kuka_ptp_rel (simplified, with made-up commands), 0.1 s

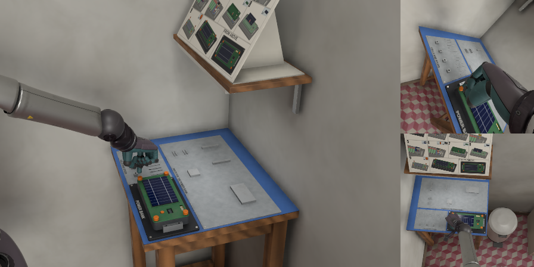R joints -23 8 -25 112 41 28 -53, 518 63 69, 4 3 -100, 93 37 5, 0, tips 24 47 82, 17 50 125, 6 43 78, -10 40 71, -23 39 62. Torso joints 485. Base. Camera -9 -928 771, 53 71 -47, 80 -60 0

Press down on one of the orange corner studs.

PTP_REL {A1 0.74, A2 -0.21, A3 0.47, A4 0.39, A5 1.82, A6 -0.13, A7 -2.29}
SET_index({index_x -0.1, index_y -2.6, index_z -0.7})
